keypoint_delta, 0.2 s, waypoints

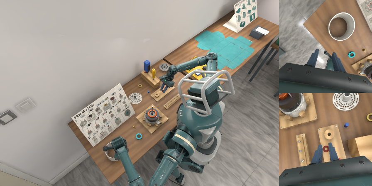R 146 1298 935, -34 89 -29, -65 0 76, 21. L -155 1186 360, 0 100 0, 20 0 98, 43. Base. Camera 2147, -3 82 58, 100 4 0

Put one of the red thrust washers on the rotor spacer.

R483454460498500504504500497 L500500500 B500500500
